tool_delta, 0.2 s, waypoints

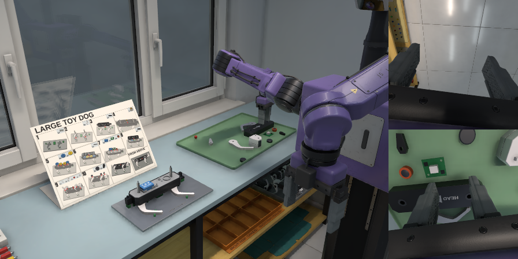R 335 649 1565, 0 100 -1, -64 -1 -77, 46. L 233 444 580, 0 100 0, 60 0 -80, 94. Base. Camera 1461, 0 41 91, 100 1 0

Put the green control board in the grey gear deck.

R502464528501499507500 L499500501 B500500500
